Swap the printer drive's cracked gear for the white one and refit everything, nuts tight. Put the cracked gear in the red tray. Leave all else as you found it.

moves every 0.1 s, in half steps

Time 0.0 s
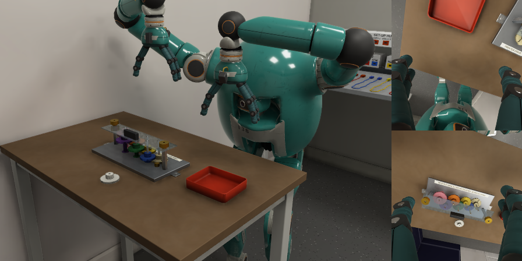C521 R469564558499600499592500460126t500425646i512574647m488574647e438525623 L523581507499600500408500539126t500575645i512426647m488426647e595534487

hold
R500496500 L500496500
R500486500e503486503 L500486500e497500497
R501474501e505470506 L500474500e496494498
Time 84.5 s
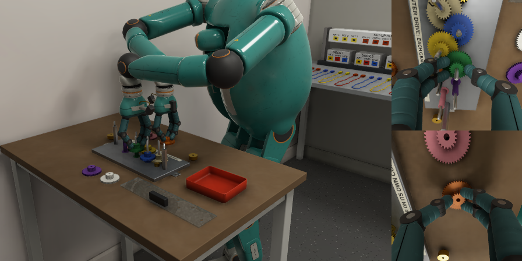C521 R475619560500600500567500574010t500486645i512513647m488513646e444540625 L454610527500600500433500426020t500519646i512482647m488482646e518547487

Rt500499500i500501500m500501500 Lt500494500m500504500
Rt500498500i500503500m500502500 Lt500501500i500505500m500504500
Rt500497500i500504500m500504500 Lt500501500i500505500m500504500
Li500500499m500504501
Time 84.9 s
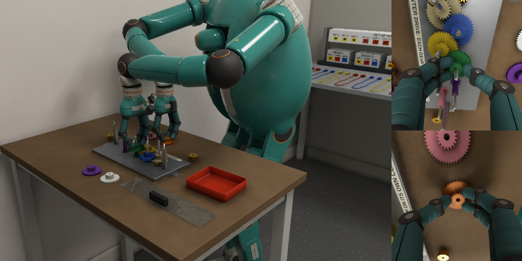C521 R475619560500600500567500574015t500483645i512515647m488515646e444540625 L454610527500600500433500426014t500518646i512487647m488487646e518547487

Li500499500m500504501
Ri500502500 Lm500505500
Rt500499500m500501500 Lt500497499i500502500m500502499
Lt500493497i500505498m500504497
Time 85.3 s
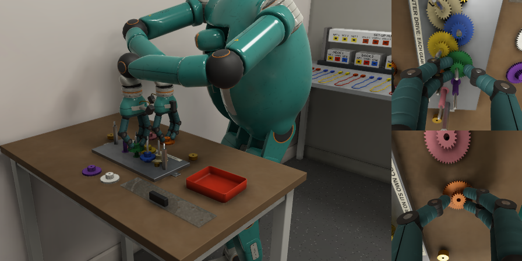C521 R475619560500600500567500574019t500482645i512518647m488518646e444540625 L454609527500600500433500426014t500518646i512486647m488489648e518546487

Rt500499500 L500498500t500492497i500506498
Rt500499500 L500486500t500494498i500504499m500504498
L500470500i500504499m500505499
R500492500 L500458500t500493498i500505498m500506498
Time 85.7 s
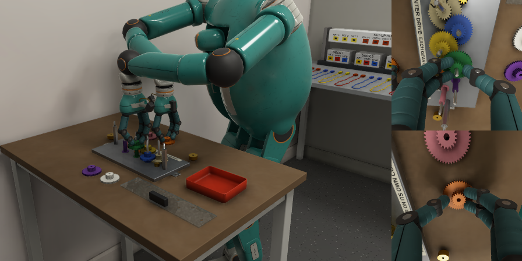C521 R475619560500600500567500574021t500480645i512519647m488518646e444540625 L454606527500600500433500426011t500517645i512488647m488489646e518545487

R500482500 L500454500i500506498
R500474500 L500454500
R499470499 L499460499
R496466493 L498472489
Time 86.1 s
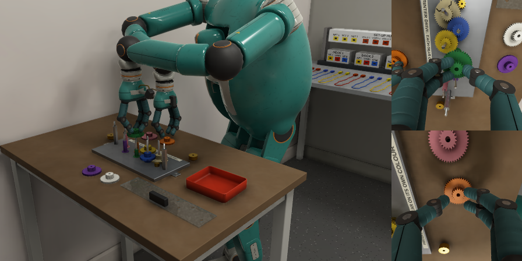C521 R475614560500600500567500574021t500480645i512519647m488518646e443537625 L454597526500600500433500426011t500517645i512488646m488489646e517540486

R494464481 L494486476
R489464464 L490498453
R482464447 L488508433
R477466432 L486520413
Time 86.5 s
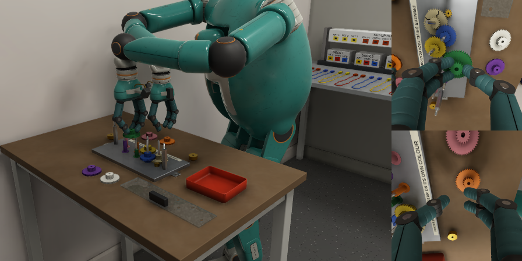C521 R472606553500600500567500574021t500480645i512519647m488518646e445533620 L452596517500600500433500426011t500517645i512488646m488489646e520539484

R475466424 L483528403
R473470422 L482532398
R475474424 L483536400
R476484431 L483538400t500491496i500507497m500507497
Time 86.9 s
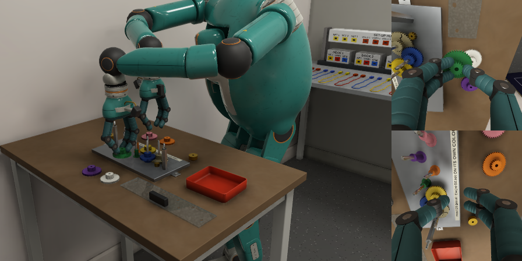C521 R466599536501600500567499574021t500480645i512519647m488518646e452530608 L448602495500600500433500426011t500517645i512488646m488489646e522539482

R479492441 L481540401t500490496i500508497
R485496457 L482538411m500508497
R490500474 L486536424
R495500488 L490532447
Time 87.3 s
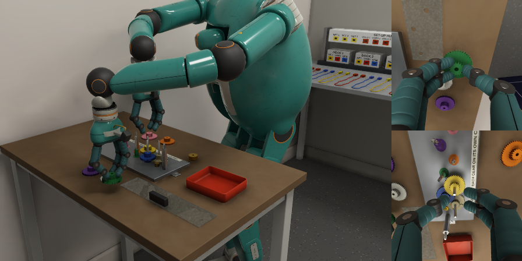C521 R463598526500600501567499574021t500480645i512519647m488518646e460529600 L445611475500600500433501426010t500516645i512488646m488490646e518541485

L493526468
L497516484t500492497i500507497m500506497
L499508496t500493498i500506498m500505498
hold
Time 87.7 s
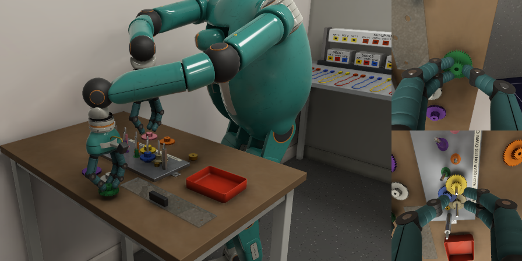C521 R463598526500600500567500574021t500480645i512519647m488518646e460529600 L444615471500600500433500426010t500516645i512488646m488490646e516543488

hold
hold
R499518499 L500510500
R500536497e509514495 L500520500
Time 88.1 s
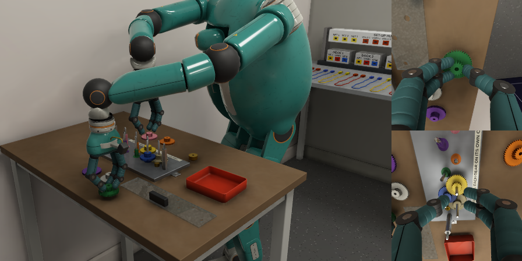C521 R462599526500600500567500574021t500480645i512519647m488518646e460530599 L444615471500600500433500426010t500516645i512488646m488490646e516543488

R501550499e510522493 L500520500
R499554499e512528495 L500512500
R500544500e510524496
R500526500e507514499 L501504501
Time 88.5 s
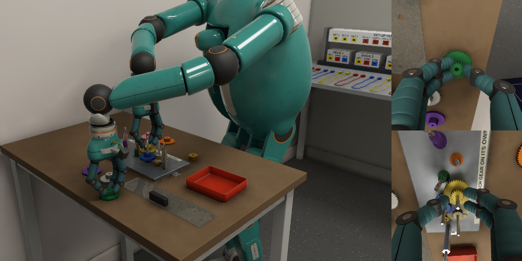C521 R462609526500600500567500574021t500480645i512519647m488518646e463535598 L444618471500600500433500426010t500516645i512488646m488490646e515544488

R500512500 L500504500t500492497i500507497
hold
Lt500491497m500506498
R500500500 Lt500490496i500508497m500507497
Rt500504500i500496500m500497500 Lt500492497i500506498m500505498
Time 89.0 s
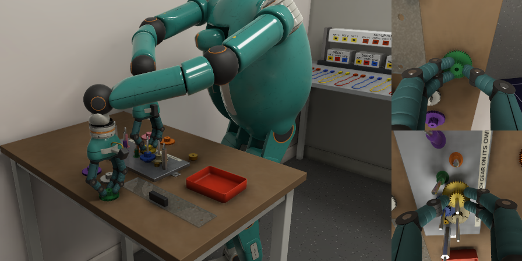C521 R463611526500600500567500574021t500480645i512519647m488518646e463536598 L444618471500600500433500426010t500516645i512488646m488490646e515544489

Rt500505500i500495500m500496500 Lt500497499i500502499m500502499
Rt500505500i500495500m500496500 Lt500501500i500499500m500499500
Rt500501500i500495500m500496500 Lt500502500i500498500m500498500
Rt500499500i500495500m500496500 Lt500504500i500497500m500497500
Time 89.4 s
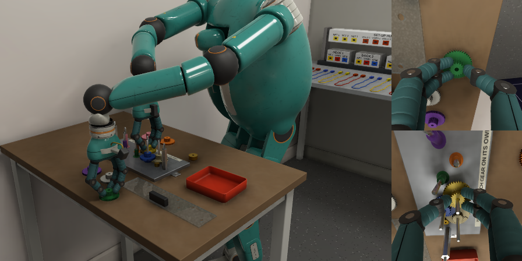C521 R463611526500600500567500574014t500483646i512514647m488514646e463536598 L444618471500600500433500426013t500518645i512487646m488488646e515544489

Ri500499500m500496501 Li500497500m500496500
Rm500495500 Lt500503500i500497500
Rm500498500 Lt500503500
Rt500506498i500495498m500498498
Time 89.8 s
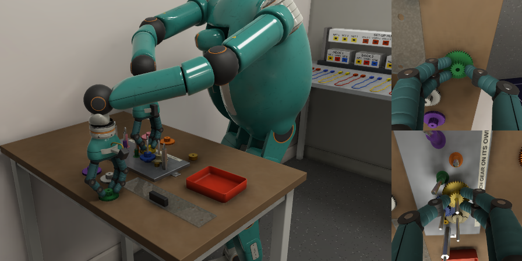C521 R463611526500600500567500574014t500482646i512513647m488512647e463536598 L444619471500600500433499426019t500520645i512484646m488485646e515545489

Rt500510496i500492497m500495497 Lt500503501
R499498499t500512495i500490496m500492496 L500500500
R500484500t500508497i500493498m500494498 L500494500
R500468500t500507498 L500486500
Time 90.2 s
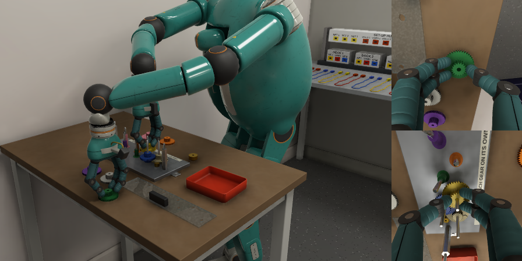C521 R462609526500600500567500574011t500484645i512512647m488511646e463535598 L444618471500600500433500426021t500523646i512484646m488485646e515544488

R500456500 L500478500t500499500i500499500m500497500
R500450500 L501474501t500497500i500498501
R500450500 L502470509
R499452501 L507468520
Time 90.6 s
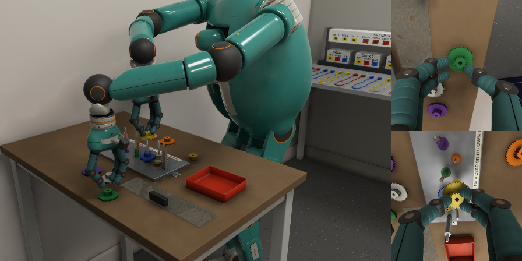C521 R463598526500600500567500574011t500484645i512512647m488511646e460530599 L444612472500600500433500426021t500520646i512482647m488482646e517542486

R491460508 L516468539i500499500
R482468516 L525468555
R466478531 L531468571m500499501
R448484547e458484546 L535470581
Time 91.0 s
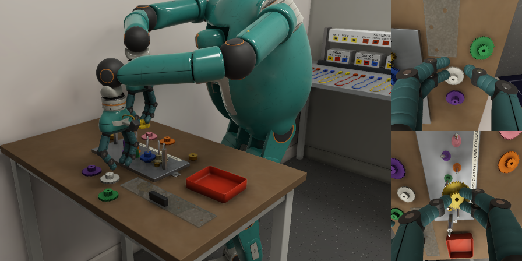C521 R458592529500600500567500574011t500484645i512512647m488511646e455526603 L449606483500600499433499426021t500520646i512481647m488482646e524539481

R434490559 L536472586
R428492564 L533472585
R431496561 L535478587
R442498552 L535480584
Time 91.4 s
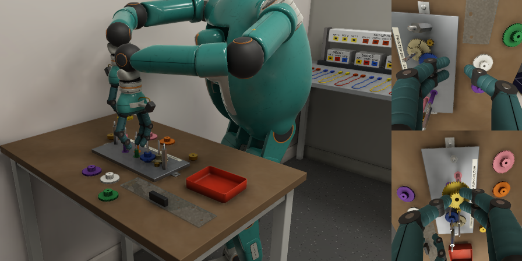C521 R442590544500600500567500574011t500484645i512512647m488511646e446524617 L458599505500600499433499426022t500520646i512481647m488481647e529538478

R460500536 L533486575
R475500523 L528492564
R490500509 L520498546
R497500503 L511500528
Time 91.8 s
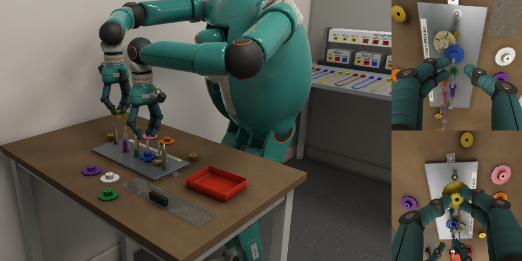C521 R437590548500600500567500574011t500484645i512512647m488511646e443524622 L464598517500600500433500426022t500520646i512481647m488481647e528539479

L505500512
hold
hold
hold
L500512500
